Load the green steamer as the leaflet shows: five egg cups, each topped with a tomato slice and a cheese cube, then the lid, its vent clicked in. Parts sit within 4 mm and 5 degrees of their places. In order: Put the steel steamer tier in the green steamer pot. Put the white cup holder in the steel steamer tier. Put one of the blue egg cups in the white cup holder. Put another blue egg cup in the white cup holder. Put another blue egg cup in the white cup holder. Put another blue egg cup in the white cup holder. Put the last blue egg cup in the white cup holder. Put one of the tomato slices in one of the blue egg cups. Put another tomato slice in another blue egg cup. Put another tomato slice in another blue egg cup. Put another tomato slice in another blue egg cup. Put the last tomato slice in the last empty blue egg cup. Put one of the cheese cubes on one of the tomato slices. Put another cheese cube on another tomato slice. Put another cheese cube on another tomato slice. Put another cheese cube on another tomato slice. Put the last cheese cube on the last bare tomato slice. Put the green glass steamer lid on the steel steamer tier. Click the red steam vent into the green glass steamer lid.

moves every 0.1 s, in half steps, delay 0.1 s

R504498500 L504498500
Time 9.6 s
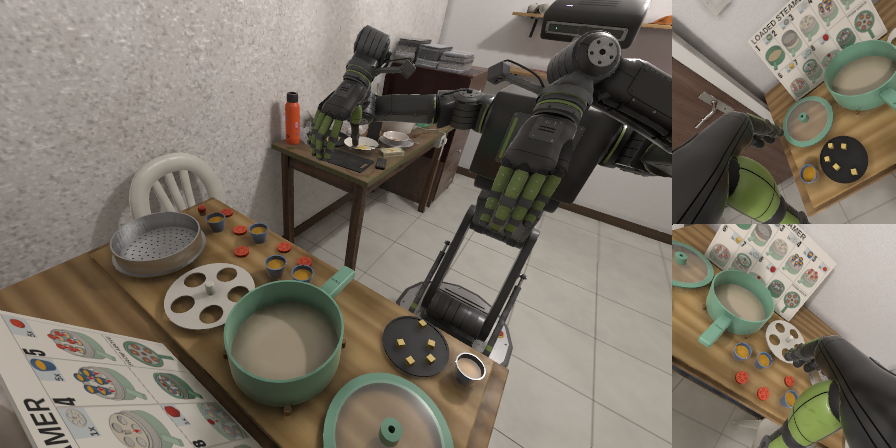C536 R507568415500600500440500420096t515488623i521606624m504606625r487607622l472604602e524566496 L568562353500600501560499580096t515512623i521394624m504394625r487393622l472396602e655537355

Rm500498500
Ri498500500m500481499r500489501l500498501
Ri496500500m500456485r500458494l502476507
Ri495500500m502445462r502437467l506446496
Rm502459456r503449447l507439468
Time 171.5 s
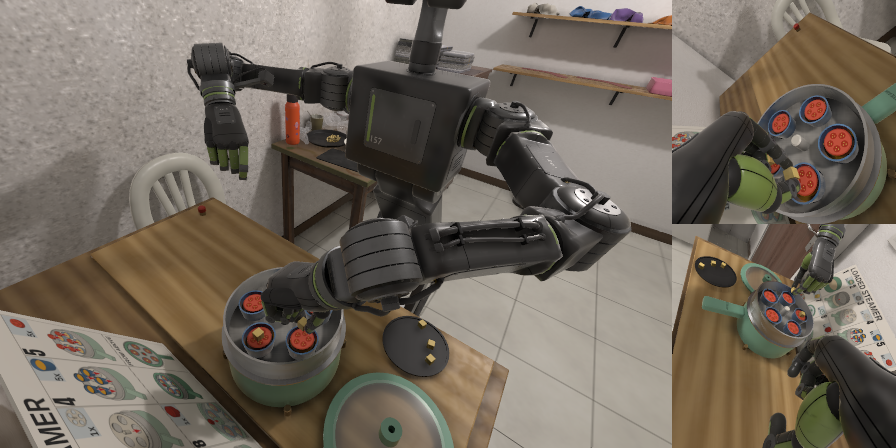C536 R454578396500600500540500408027t516518607i516576608m506543574r490540566l479539559e427548489 L494598322500600500579500439003t515467625i516442626m506456570r490459562l478460556e581554331

L502522500500494500500
L502524500500496500500
L502522500
L502514500t501497499i501503499
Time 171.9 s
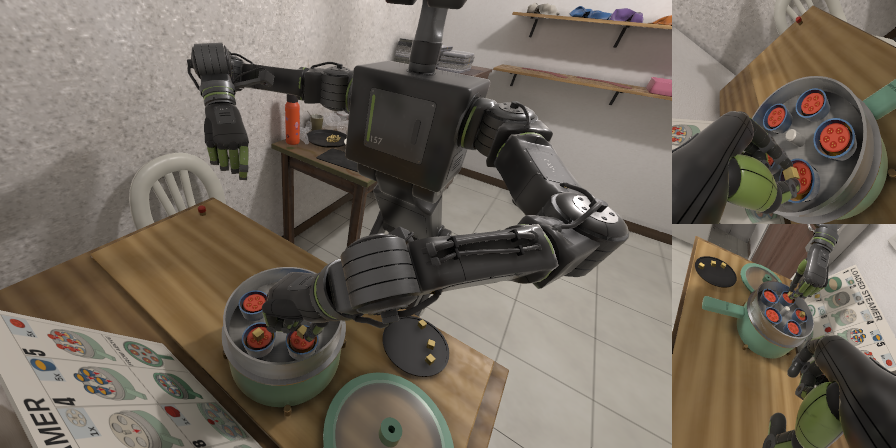C536 R454578396500600500540500408027t516518607i516576608m506543574r490540566l479539559e427548489 L494603322500600500581500441003t515467625i516442626m506456570r490459562l478460556e582557331

L502504500t500499500i500501500
Lt500501500i500499500
Lt500503500i499497500
Lt500505500i499495500
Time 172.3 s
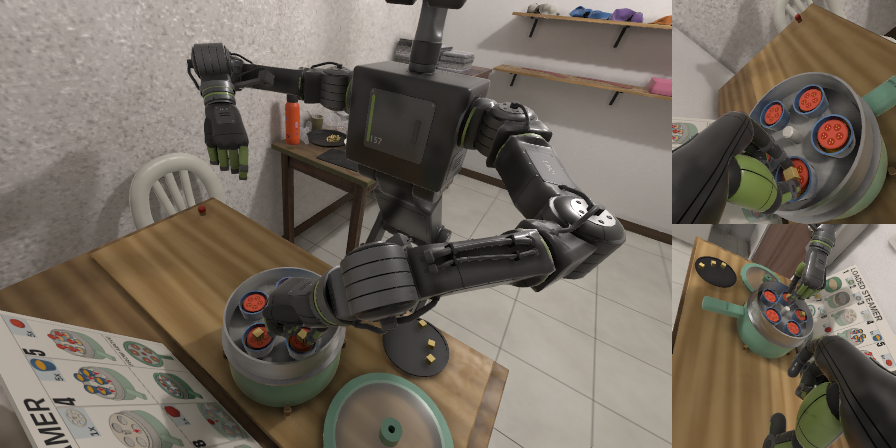C536 R454578396500600500540500408027t516518607i516576608m506543574r490540566l479539559e427548489 L494605321500600500581500441004t515468625i516441626m506456570r490459562l478460556e582558331

Lt500504500
Lt500500499i500496500m500500502r500500502l500500501
Li500499499l500501502
Lt500498500m500500502l501501503
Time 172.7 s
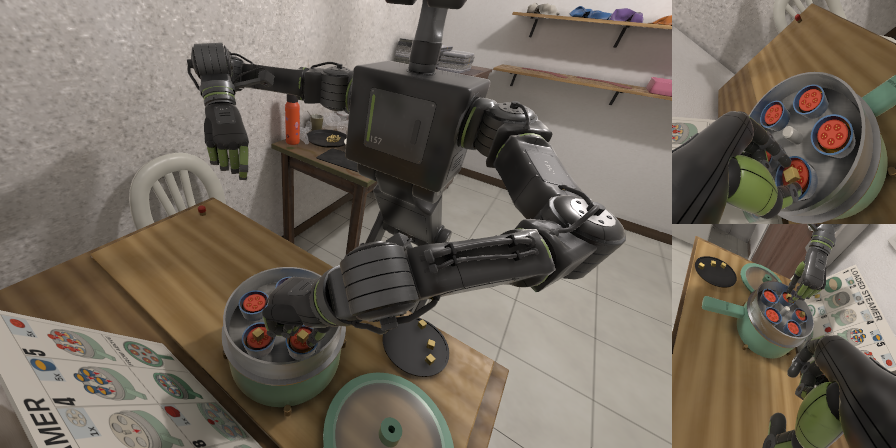C536 R454578396500600500540500408027t516518607i516576608m506543574r490540566l479539559e427548489 L494605321500600500581500441009t515471624i515437626m506456571r490459563l478460556e582558331

Lm500500502r500500502
Lm500500502
Lm500500502
Lr500501501
L504496502
L504484502
L508470502500498500500
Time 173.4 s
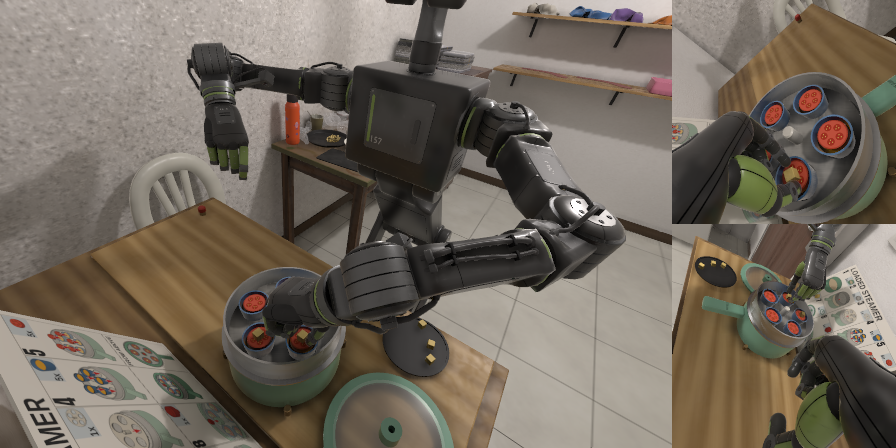C536 R454578396500600500540500408027t516518607i516576608m506543574r490540566l479539559e427548489 L494605321500600500581500441008t515470625i515437625m506456574r490460566l479461559e582558331

L530462509500496500500
L557464517500496500500
L581478524500494500500e586486498
L593490527502492500500t500501500i500499500
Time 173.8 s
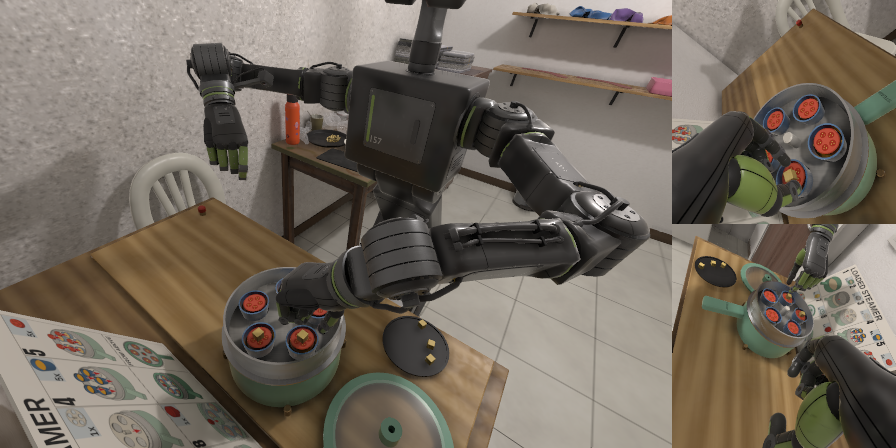C536 R454578396500600500540500408027t516518607i516576608m506543574r490540566l479539559e427548489 L500598323500600499582500443008t515470625i515437625m506456574r490460566l479461559e590555330

L599498529502492500500
L597504529500492500500
L597512529500492500500
L593522529502492500500
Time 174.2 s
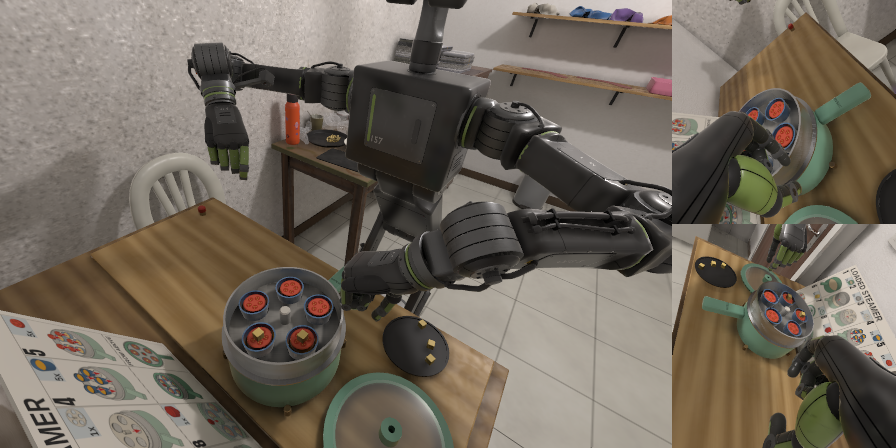C536 R455578396500600500540500408027t516518607i516576608m506543574r490540566l479539559e427547489 L521597329500600499586500448009t515470625i515436625m506456574r490460566l479461559e613554332

L589536526502492500500
L583548524502494498500
L579554522502494498500
L577556522500492500500
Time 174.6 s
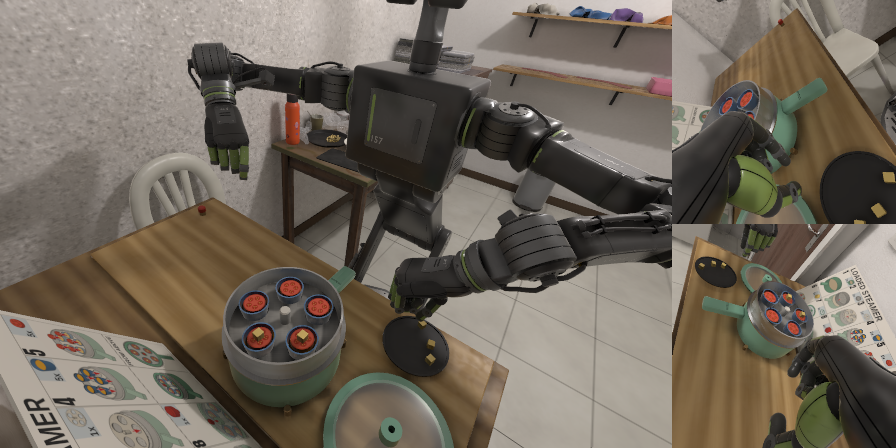C536 R455578396500600500540500408027t516518607i516576608m506543574r490540566l479539559e427547489 L541605334500600500588500453009t515471625i515436625m506456574r490460566l479461559e633555341

L569562521500492500500
L555564517500492500500
L530552509500494500500
L510536504
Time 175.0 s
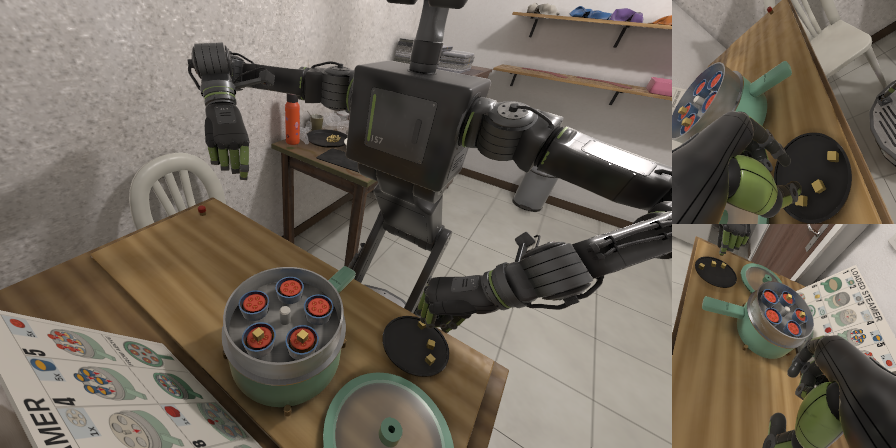C536 R455578396500600500540500408027t516518607i516576608m506543574r490540566l479539559e427547489 L556619338499600500591500459009t515471625i515436625m506456574r490460566l479461559e646554350

L500516502
hold
hold
hold
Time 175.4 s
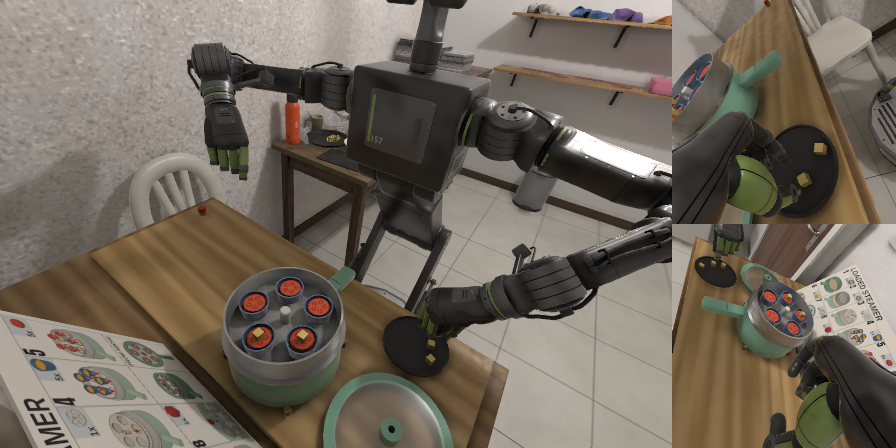C536 R454578396500600500540500408027t516518607i516576608m506543574r490540566l479539559e427547489 L557624339500600500592500460009t515471625i515436625m506456574r490460566l479461559e646555351

hold
L500508500500498500500
L500518498
L500530498500498498500
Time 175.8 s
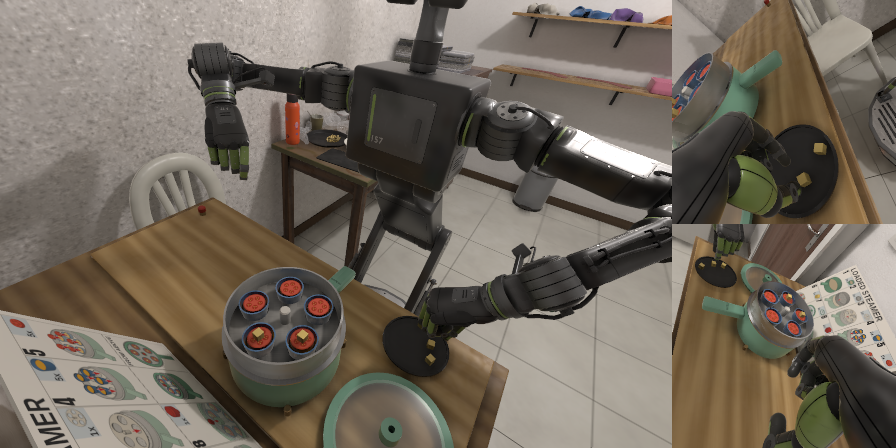C536 R455578396500600500540500408027t516518607i516576608m506543574r490540566l479539559e427547489 L557624339500600500592500460009t515471625i515436625m506456574r490460566l479461559e646555351

L500534500500496498500
L500530502
L500520500
hold
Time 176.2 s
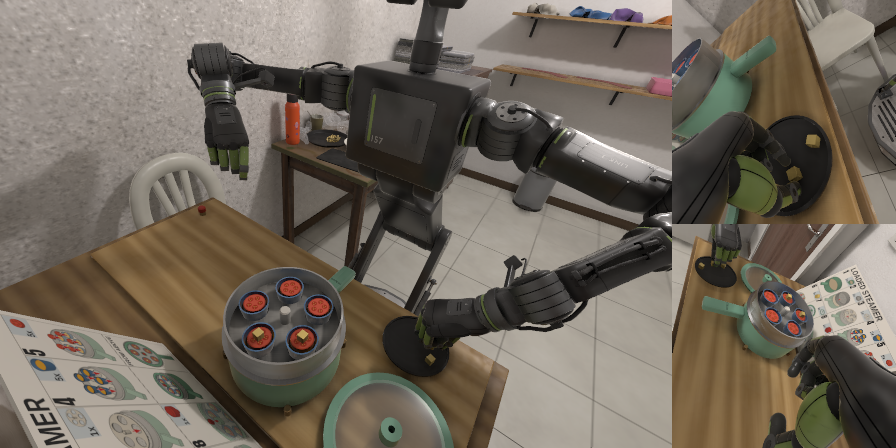C536 R455578396500600500540500408027t516518607i516576608m506543574r490540566l479539559e427547489 L557632338501600500593500462009t515471625i515436625m506456574r490460566l479461559e644557349

L502500502
Lt500494500i500504500
hold
L500498502t500494500i500505500
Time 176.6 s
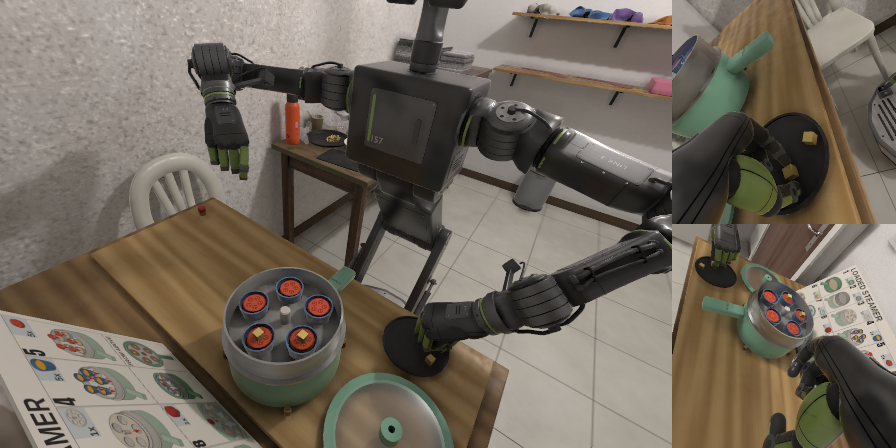C536 R455578396500600500540500408027t516518607i516576608m506543574r490540566l479539559e427547489 L557633338501600500593500462008t515470625i515437625m506456574r490460566l479461559e644558349

Lt500494500i500505500
Lt500497499i500502499
Lt501496498i501503498m500500498r500500498l500500499
Lm500500497l500500498
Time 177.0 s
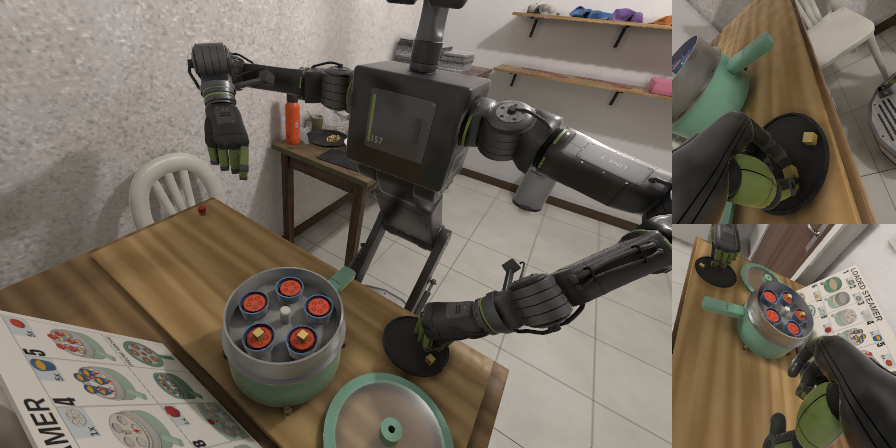C536 R455578396500600500540500408027t516518607i516576608m506543574r490540566l479539559e427547489 L557633338501600500593500462002t515465625i515440626m506456574r490460566l479461559e644558349

Lm500500497r500500497
Lt500497499m500500497r500499498l500500498
hold
hold
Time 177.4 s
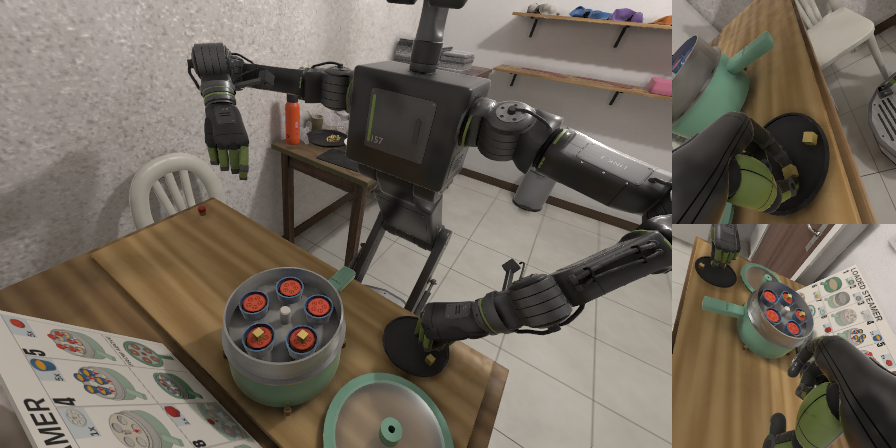C536 R455578396500600500540500408027t516518607i516576608m506543574r490540566l479539559e427547489 L557633338501600500593500462002t515465624i516440625m506456571r490460563l479461557e644558349

L500482502
L500462502
L492434502
L478416503500502500500e498480494
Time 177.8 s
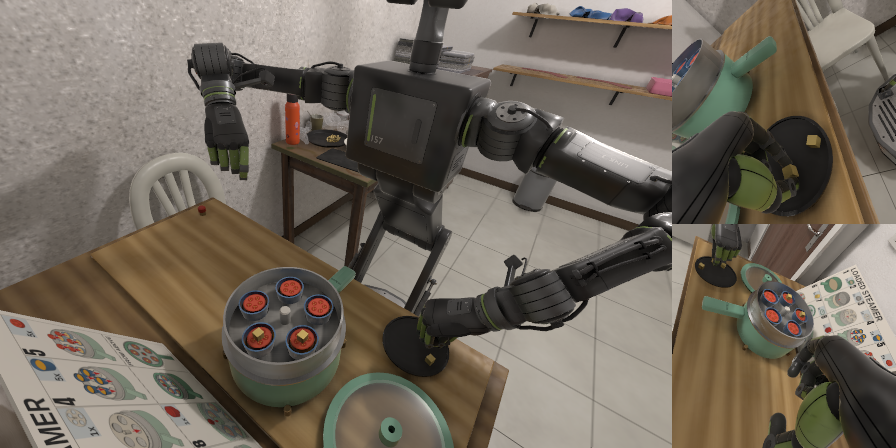C536 R455578396500600500540500408027t516518607i516576608m506543574r490540566l479539559e427547489 L557629338501600500593500462002t515465624i516440625m506456570r490459562l478461556e645557350

L452414504500506500500
L426426500500508500500
L414434500500508500500
L410434502500508500500
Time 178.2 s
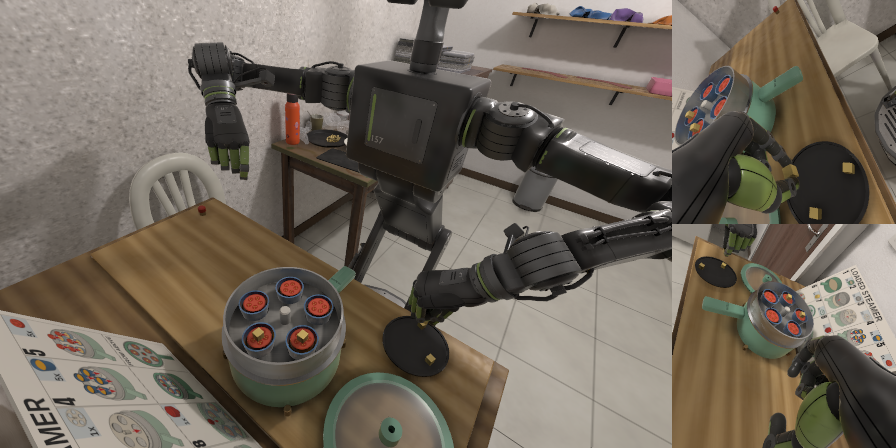C536 R455578396500600500540500408027t516518607i516576608m506543574r490540566l479539559e427547489 L547612338500600500591500459002t515465624i516440625m506456570r490459562l478461556e639555345

L408438502500508502500
L408446502500510502500
L402462503500510500500e398488461
L396476501500510500500
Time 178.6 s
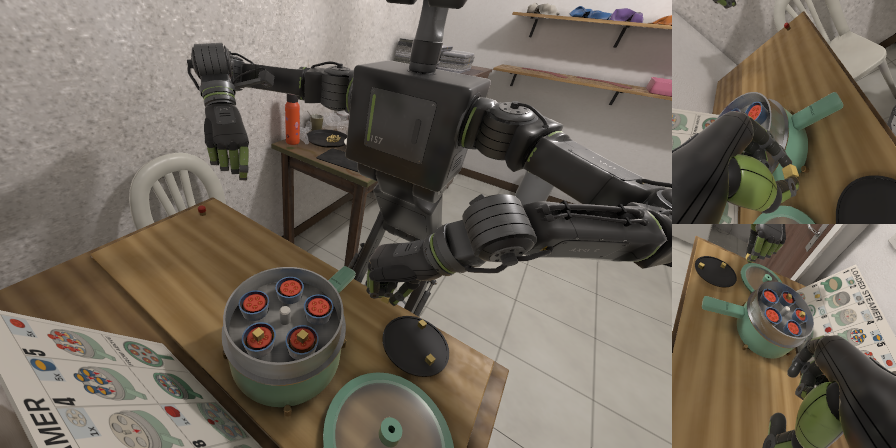C536 R454578396500600500540500408027t516518607i516576608m506543574r490540566l479539559e427547489 L526599338500600500588500453002t515465624i516440625m506456570r490459562l478461556e620555335

L392490501498510502500
L392498501498510502500
L394502499498510502500
L396502499498510502500
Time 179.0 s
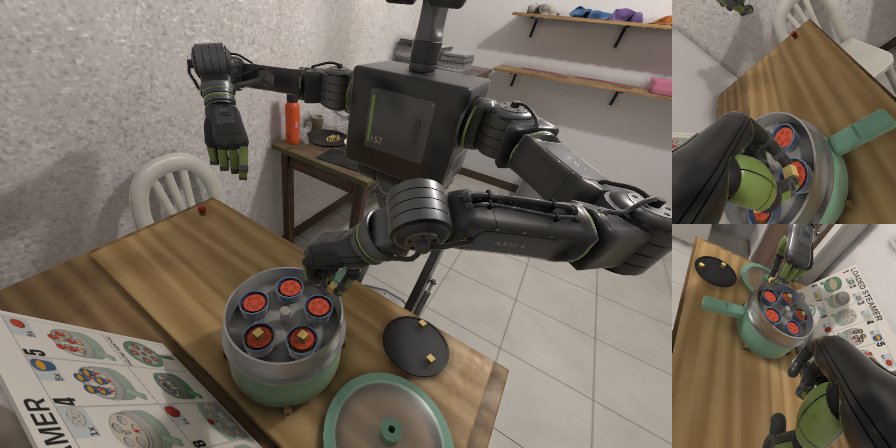C536 R454578396500600500540500408027t516518607i516576608m506543574r490540566l479539559e427547489 L502597338500600500584500446002t515465624i516440625m506456570r490459562l478461556e595554330

L398502499500510502500
L404502499500510502500e393496523
L426502500498506502500
L454500500498504502500
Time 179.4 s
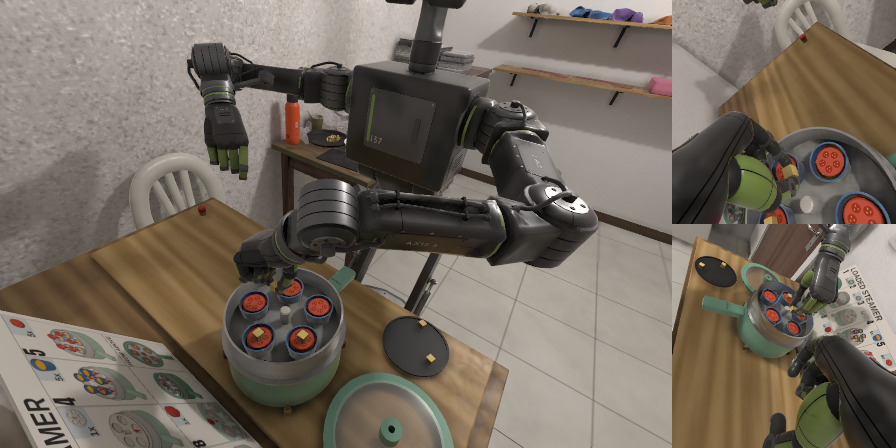C536 R454578396500600500540500408027t516518607i516576608m506543574r490540566l479539559e427547489 L479598338500600501579500439002t515465624i516440625m506456570r490459562l478461556e570555333

L482498499
hold
L504498498
hold
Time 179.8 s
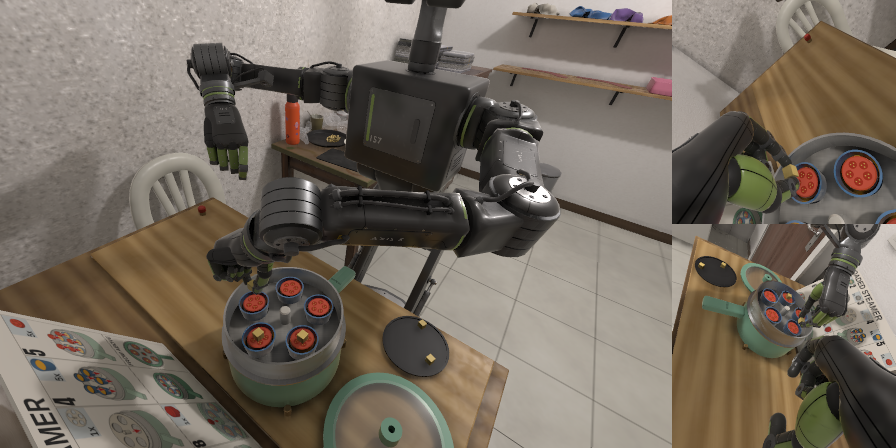C536 R454578396500600500540500408027t516518607i516576608m506543574r490540566l479539559e427547489 L472598338500600500578500438002t515465624i516440625m506456570r490459562l478461556e563554336

L502500500
L502508500498498500500t502497499i500503500m500500499r500500499
L504516498500494500500
L506524496500492500500
